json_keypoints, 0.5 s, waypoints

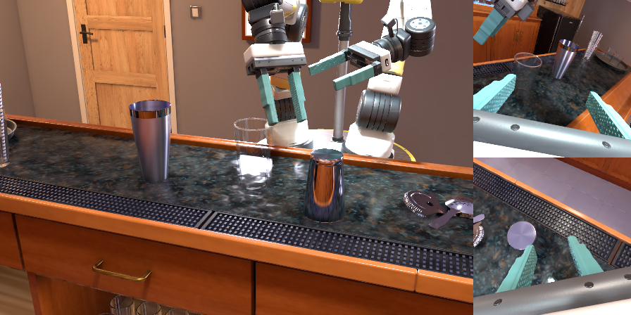R 768 43 195, 40 34 -85, 68 -73 3, 50. L 503 64 220, 61 -74 -29, -75 -65 8, 110. Camera 1679 286 484, -87 -33 -37, -35 94 -1
{"right": {"points": [719.9, 2.1, 297.0, 743.6, 68.2, 193.5, 791.8, 16.9, 195.7]}, "left": {"points": [430.5, 152.8, 255.0, 454.3, 21.9, 224.9, 552.3, 106.7, 214.4]}}

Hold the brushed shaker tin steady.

{"right": {"points": [707.3, 46.8, 267.2, 697.9, 131.8, 163.9, 792.4, 58.5, 164.2]}, "left": {"points": [430.5, 152.8, 255.5, 454.4, 21.9, 225.3, 552.3, 106.7, 214.8]}}
